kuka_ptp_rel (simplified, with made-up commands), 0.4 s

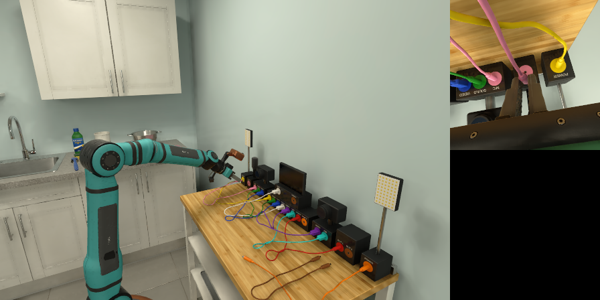R joints -11 2 108 -42 28 54, 815 78 937, 75 -17 -64, 22 97 0, 11. Camera -49 -911 1482, 60 76 -27, 78 -62 -3

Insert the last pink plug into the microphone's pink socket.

PTP_REL {A1 0.58, A2 1.57, A3 0.01, A4 -2.05, A5 -1.47, A6 2.13}
GRIP(0.0)
